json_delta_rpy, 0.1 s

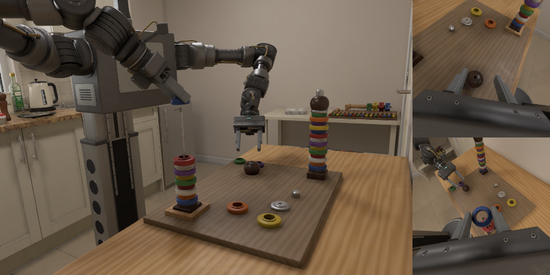R 486 -190 319, 24 68 -69, 94 -34 0, 44. L 466 156 108, 33 -64 -69, -89 -45 0, 60. Camera 989 -715 379, -61 76 -22, 78 62 -5

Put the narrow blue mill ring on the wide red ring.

{"right": {"grip": 0.31}, "left": {"position": {"x": 0.5, "y": 18.0, "z": -10.2}}}
